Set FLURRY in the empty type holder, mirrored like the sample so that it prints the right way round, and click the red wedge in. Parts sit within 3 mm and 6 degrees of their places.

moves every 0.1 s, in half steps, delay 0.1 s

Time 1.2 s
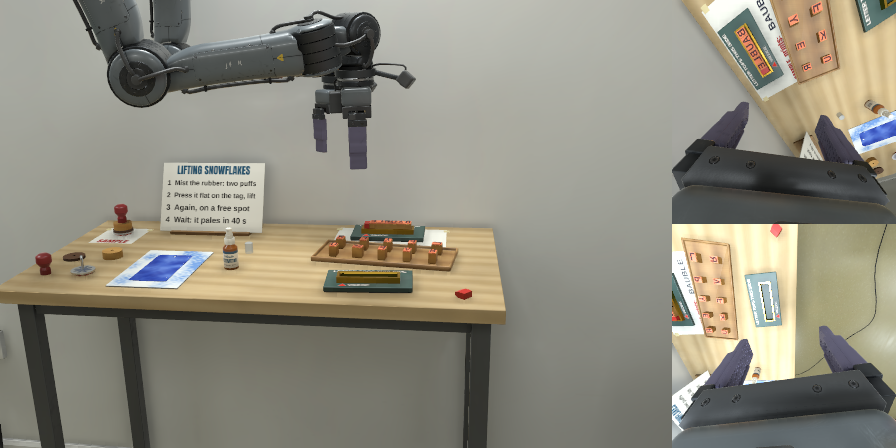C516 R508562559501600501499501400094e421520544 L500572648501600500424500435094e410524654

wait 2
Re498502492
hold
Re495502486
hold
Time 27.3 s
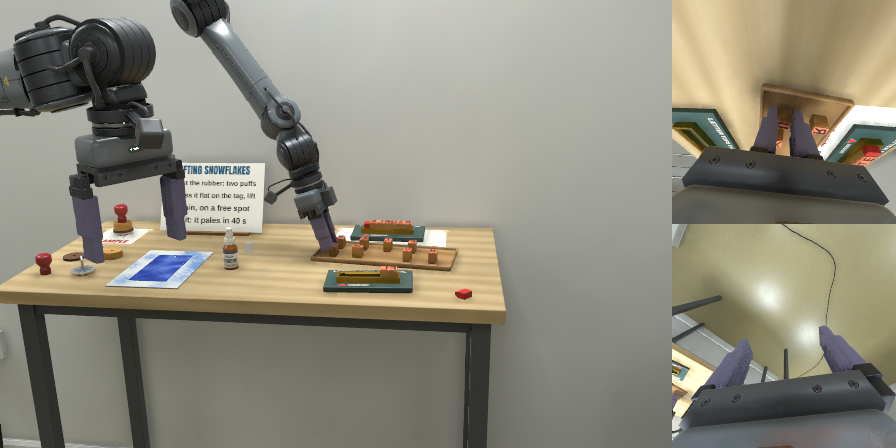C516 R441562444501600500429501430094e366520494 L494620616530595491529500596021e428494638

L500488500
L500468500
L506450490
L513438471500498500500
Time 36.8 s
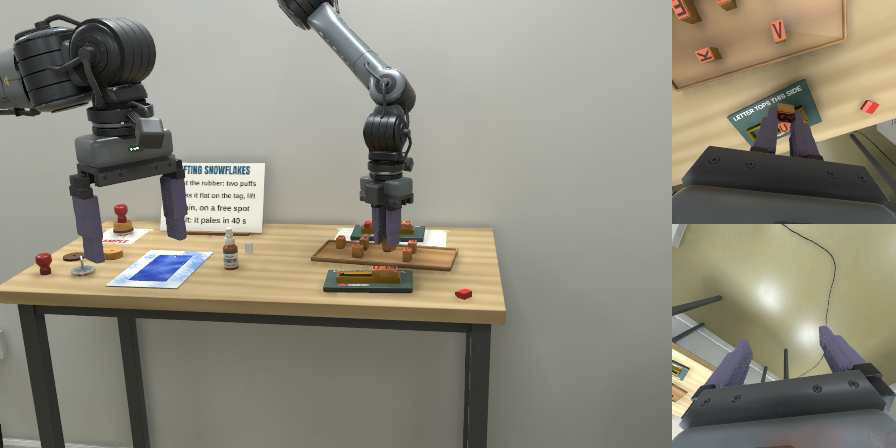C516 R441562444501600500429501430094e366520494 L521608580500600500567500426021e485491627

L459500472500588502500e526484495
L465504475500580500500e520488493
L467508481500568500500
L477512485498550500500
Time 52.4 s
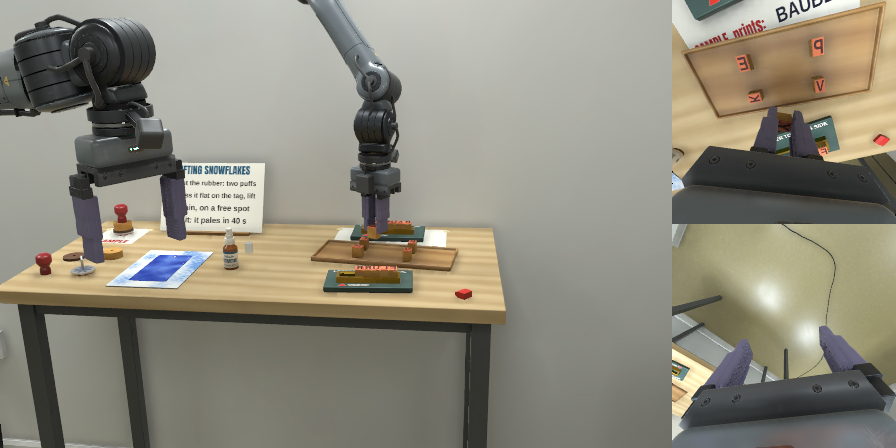C516 R441562444501600500429501430094e366520494 L517608601500600500587500451021e482482637

L478500459500416500500
L478500459500416500500
L476500459500416500500
L476500459500416500500e439550482
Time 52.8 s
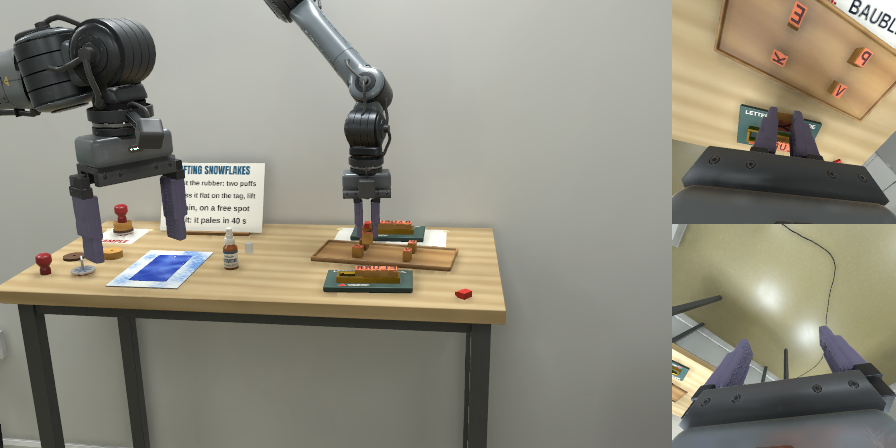C516 R441562444501600500429501430094e366520494 L512607592500600500599500514021e471492636

L478500459500416500500
L476502459500416500500
L478502459500416500500
L478502459500418500500
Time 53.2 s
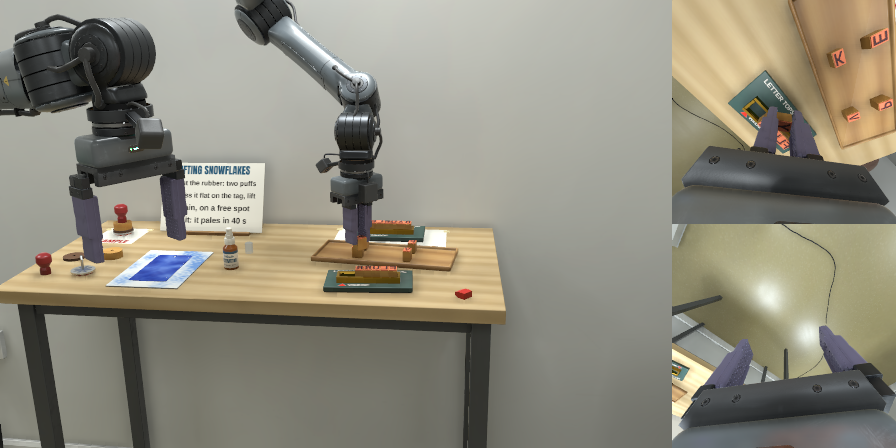C516 R441562444501600500429501430094e366520494 L507608583500600500570500571021e458503630

L478504461500422500500
L481506467500434500500
L485510475500448500500
L493514484500466498500
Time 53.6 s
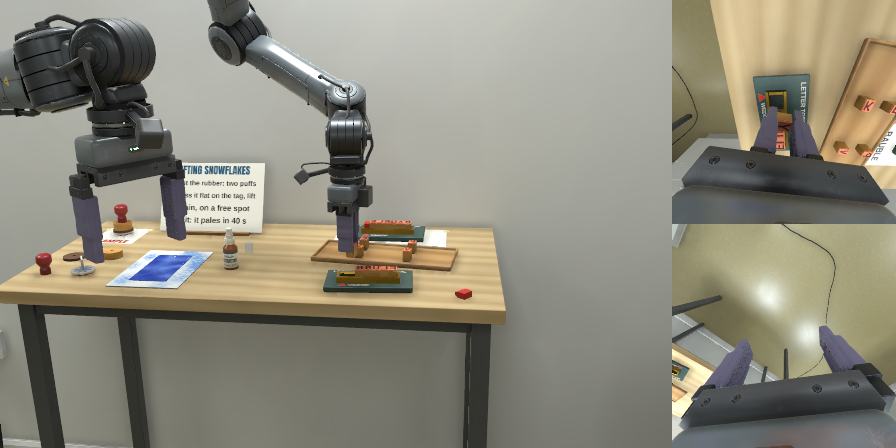C516 R441562444501600500429501430094e366520494 L502609575500600500523500597021e447510621

L496516494500484498500
L498510498500494500500
L500504498
L500502500500500500500
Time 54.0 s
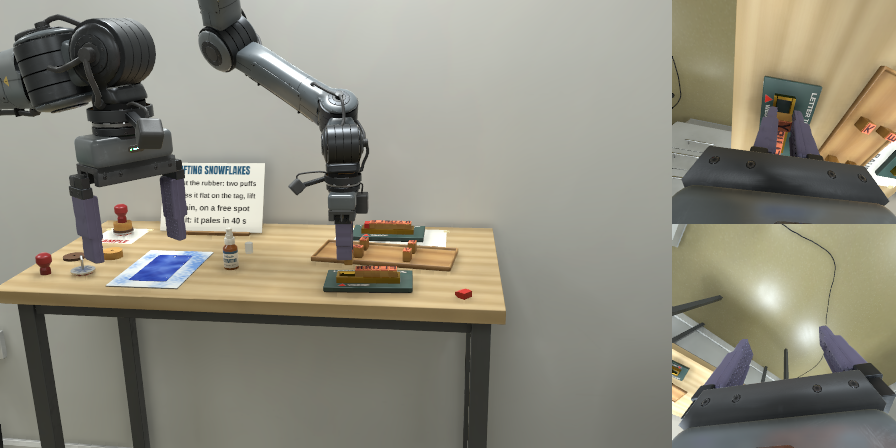C516 R441562444501600500429501430094e366520494 L501611573500600500510500599021e445511620

hold
hold
hold
hold
L502516500
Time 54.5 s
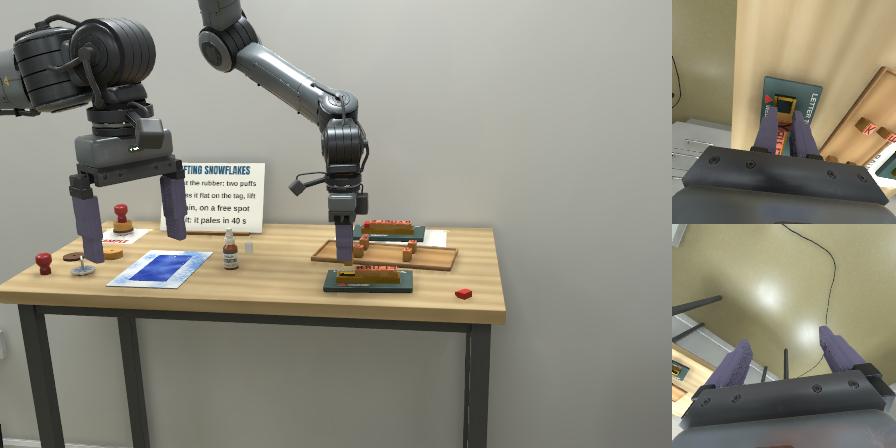C516 R441562444501600500429501430094e366520494 L501611573500600500510500599021e445511620

L502530500
L502532498
L502528500
L504518500
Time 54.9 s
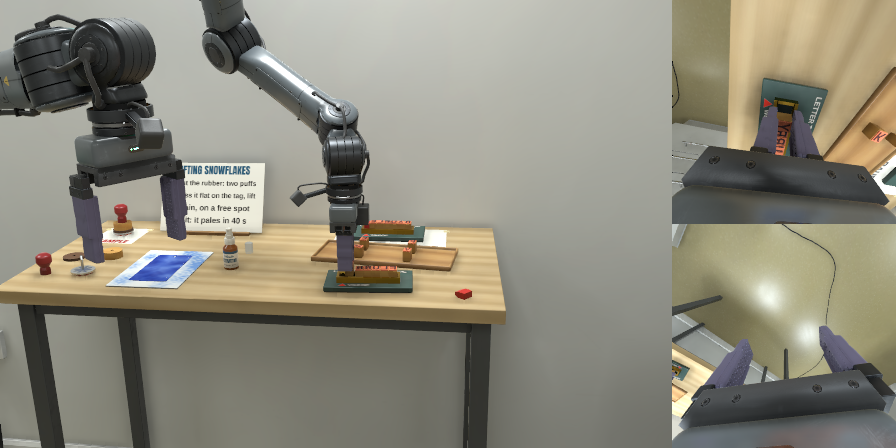C516 R441562444501600500429501430094e366520494 L502618573500600500511500599021e448512618

L506510498
hold
hold
L500500500
hold
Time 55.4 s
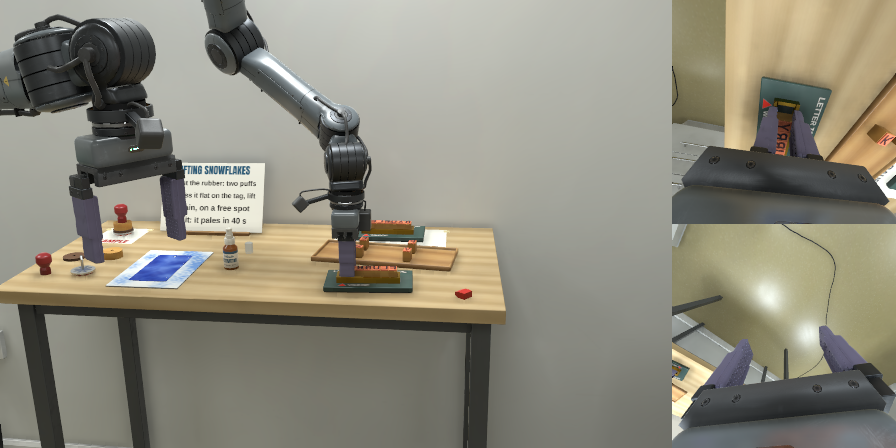C516 R441562444501600500429501430094e366520494 L502619573500600500511500599021e449512617

L500500500500500500515
hold
hold
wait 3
L500498500
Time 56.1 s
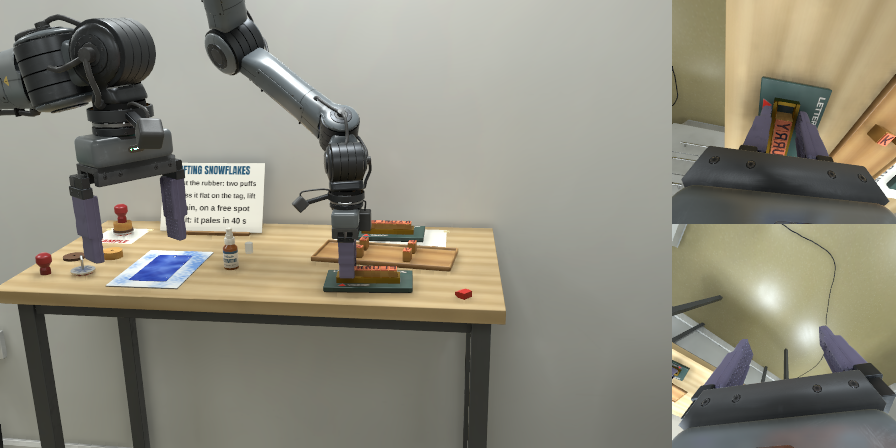C516 R441562444501600500429501430094e366520494 L502619573500600500511500599036e449512617

L500480500
L504458500500498500500
L522446493502490498500
L541444486506482494500
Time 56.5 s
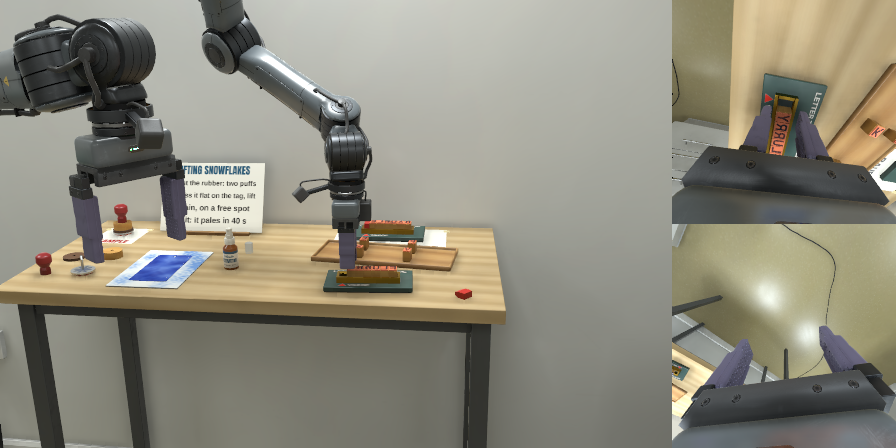C516 R441562444501600500429501430094e366520494 L503613573500600500509500600036e447512618

L559460480508474490500
L569482477508470490500
L575494475506468488500
L577494475505468486500
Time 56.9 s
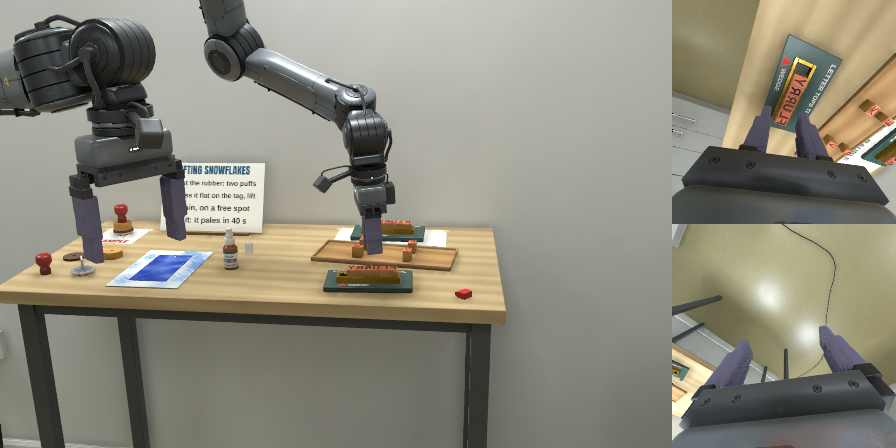C516 R441562444501600500429501430094e366520494 L519606567508599507485495599036e451516610

L573494475507468486500
L573494475505468486500
L573492475503468484500
L573492477503470484500
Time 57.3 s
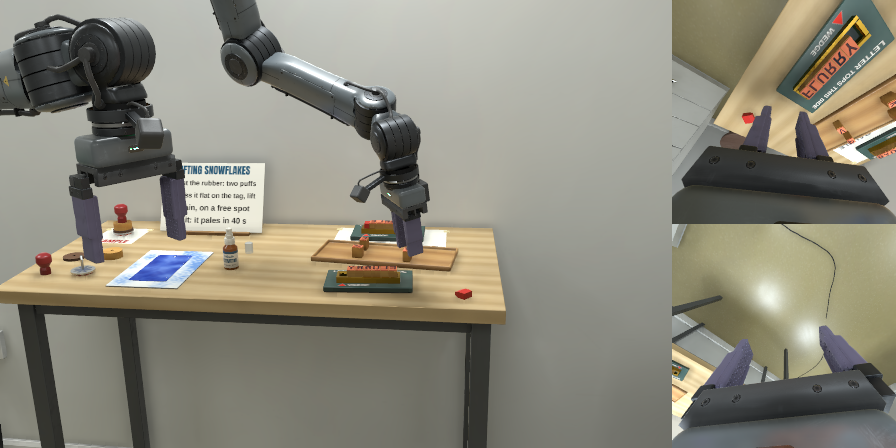C516 R441562444501600500429501430094e366520494 L536605562516598514460494591036e461517603

L573494477503470484500
L569494477503472484500
L559494480501476486500
L545498484500480488500
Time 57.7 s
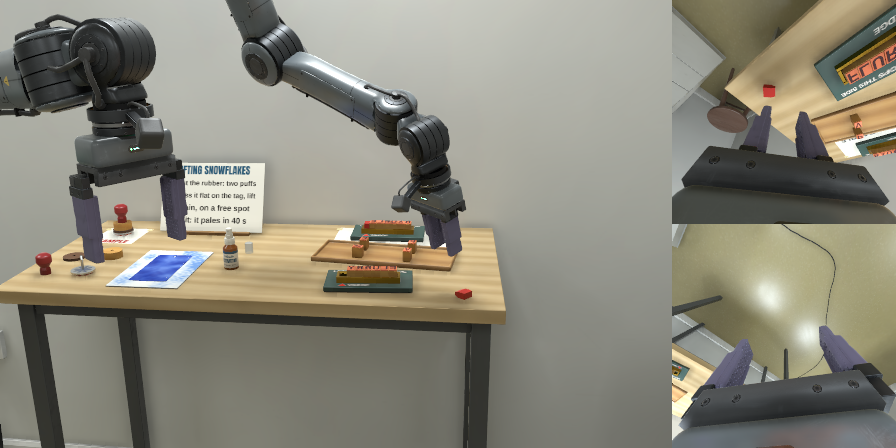C516 R441562444501600500429501430094e366520494 L551603557524595520441497581036e471516596

L532502489500486492500
L518504493500492496500
L508502498
L502502500
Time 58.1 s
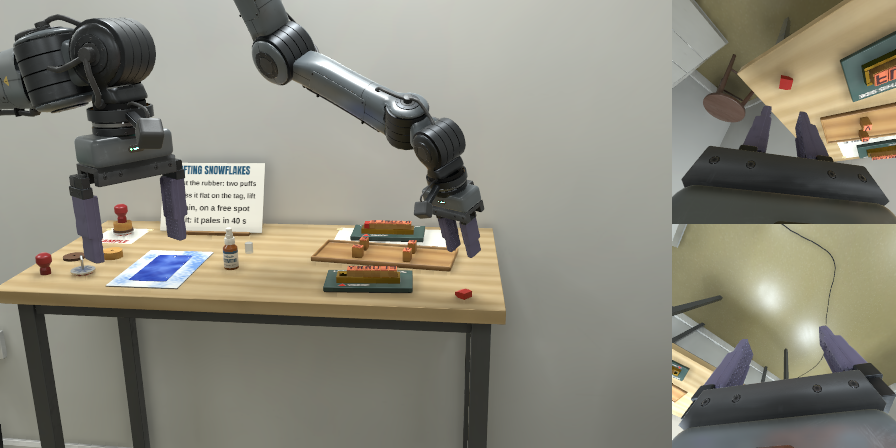C516 R441562444501600500429501430094e366520494 L556604556526594522435500576036e475516593

hold
hold
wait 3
R500504500 L500506500
R500518500e500516500 L500518500e506514504
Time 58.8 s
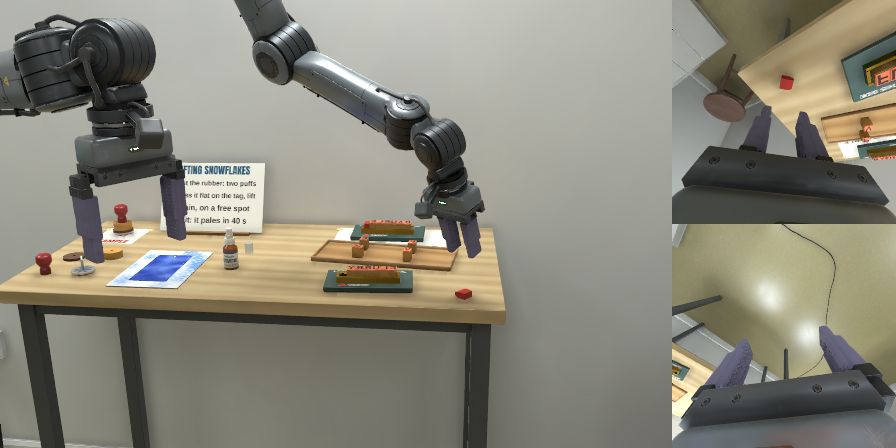C516 R441562444501600500429501430094e366520494 L556604556526594522435500576036e475516593

R500534500e500534500 L500534500e506532506
R500544500e500544500 L498544502e502542502
R500544500e500542500 L498546500e500542500
R500538500e500540500 L500538498e498542500
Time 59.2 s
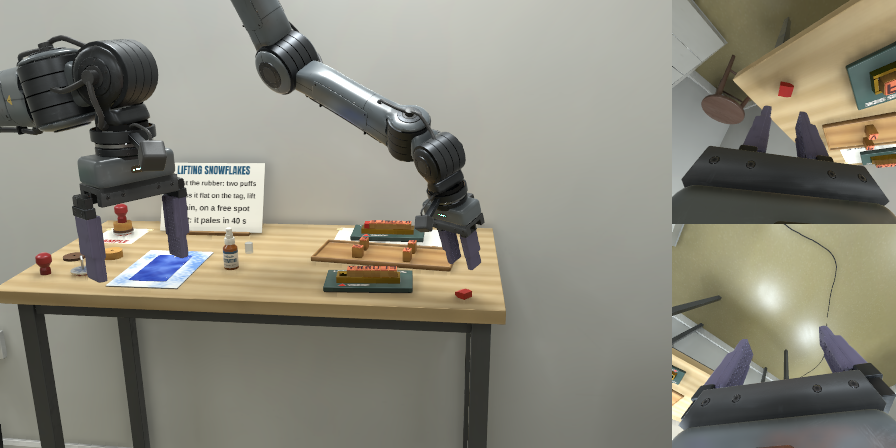C516 R441570444501600500429501430094e366529494 L555612556526594522435500576036e476524593

R500524500e500532502 L500524498e498532502
R500508500 Le498514502
hold
hold
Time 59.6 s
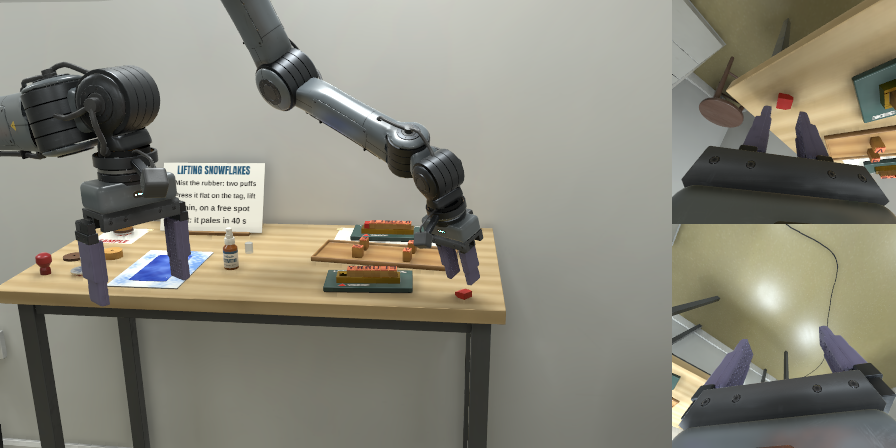C516 R441574444501600500429501430094e366533494 L555616556526594522435500576036e476528593

hold
hold
L502512500
L502522500
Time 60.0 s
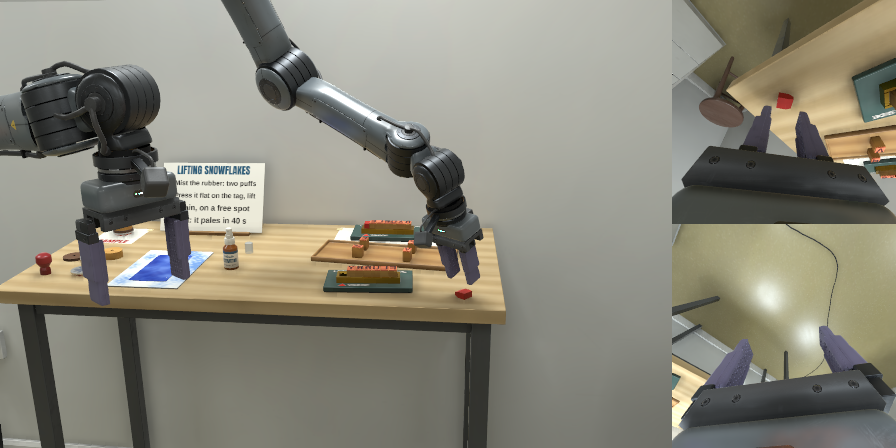C516 R441574444501600500429501430094e366533494 L556618556526594522435500576036e476528593

L502526500500502498500
L500526500
L500524500
L500518500
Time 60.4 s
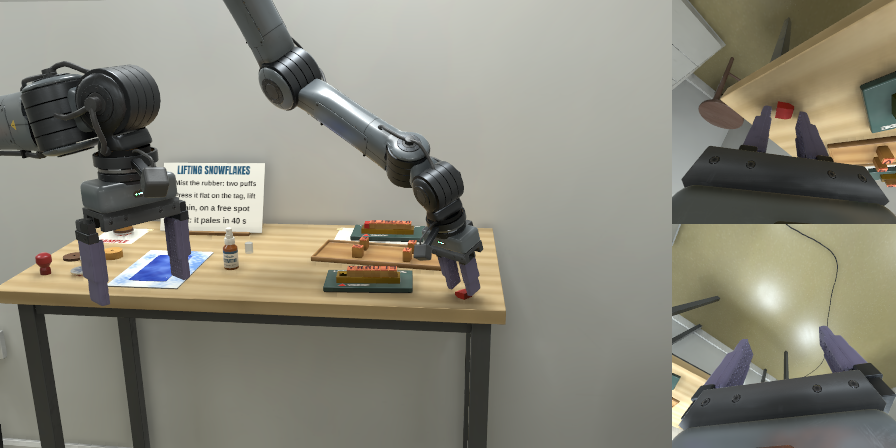C516 R441574444501600500429501430094e366533494 L556623556527594522436500577036e477528591

hold
L500502500
hold
hold
L500500500502500500464
